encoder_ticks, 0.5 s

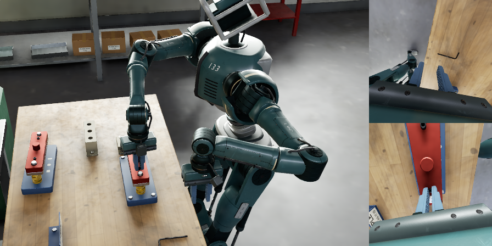R joints 101 -20 -109 60 -70 77 165, 421 171 119, 0 -1 -100, -100 -2 0, 8. L joints 123 100 -113 124 -89 101 -71, 296 429 168, 0 -1 -100, 99 -11 0, 32. Torso joints 451. Base. Camera 703 1416 1154, -28 -78 -56, -95 32 2
3192,1822,810,2734,1251,2920,3921,8,3443,3191,763,3463,1037,3196,1242,32,451,0,0,2048

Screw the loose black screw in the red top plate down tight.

3192,1822,810,2734,1250,2920,3922,23,3444,3191,764,3463,1037,3196,1242,32,451,0,0,2048
